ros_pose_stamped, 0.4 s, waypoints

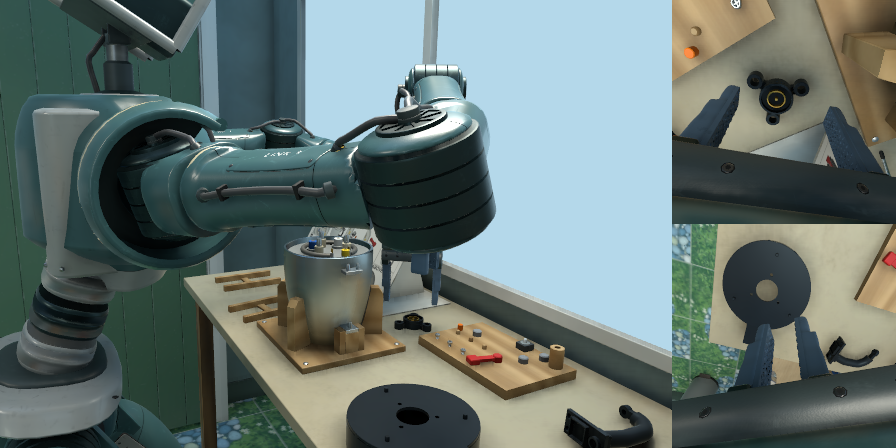R 347 -280 1014, 0 1 -100, 87 50 0, 22. L 530 7 847, 0 -1 -100, -76 65 0, 80. Base. Camera -63 -829 1207, 45 87 -21, 89 -46 1
right_pose: {position: {x: 0.3468, y: -0.2803, z: 1.0138}, orientation: {x: -0.501, y: -0.865, z: -0.003, w: 0.002}}
right_gripper: {position: 0.0216}
left_pose: {position: {x: 0.5305, y: 0.0070, z: 0.8475}, orientation: {x: 0.418, y: -0.909, z: 0.003, w: 0.002}}
left_gripper: {position: 0.0802}
base: {forward: 0.0000, left: 0.0000, turn_left: 0.000}

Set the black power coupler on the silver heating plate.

right_pose: {position: {x: 0.3497, y: -0.3447, z: 0.9938}, orientation: {x: -0.501, y: -0.865, z: 0.001, w: 0.002}}
left_pose: {position: {x: 0.5294, y: -0.0127, z: 0.8335}, orientation: {x: 0.444, y: -0.896, z: 0.005, w: 0.000}}
base: {forward: -0.0002, left: -0.0001, turn_left: 0.000}
